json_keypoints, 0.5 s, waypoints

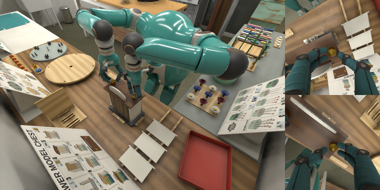R 451 -9 221, 1 1 -100, 64 -77 0, 25, tips 0 -22 145, 12 20 146, -12 21 147. L 450 141 221, 0 0 -100, 46 89 0, 25, tips 0 22 145, 12 -20 147, -12 -20 146. Base. Camera 728 418 668, -50 -42 -76, -66 75 1
{"right": {"points": [450.3, -9.9, 340.5, 436.6, 8.0, 220.5, 465.5, -26.5, 220.5], "thumb": [0.0, -21.8, 145.5], "index": [11.5, 20.0, 146.2], "middle": [-11.5, 20.6, 147.0]}, "left": {"points": [450.0, 141.1, 341.3, 460.4, 160.8, 221.3, 439.8, 120.8, 221.4], "thumb": [0.0, 21.7, 145.5], "index": [11.5, -20.5, 146.8], "middle": [-11.5, -20.2, 146.4]}, "base": [0.0, 0.0, 0.000]}

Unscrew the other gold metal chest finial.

{"right": {"points": [451.8, -10.0, 356.1, 463.8, 11.0, 236.4, 441.7, -28.4, 235.8], "thumb": [0.0, -21.9, 145.5], "index": [11.5, 20.4, 146.2], "middle": [-11.5, 20.7, 146.9]}, "left": {"points": [451.0, 138.8, 357.2, 473.7, 136.1, 237.3, 429.3, 141.2, 237.1], "thumb": [0.0, 21.8, 145.4], "index": [11.5, -19.9, 146.8], "middle": [-11.5, -20.3, 146.4]}}
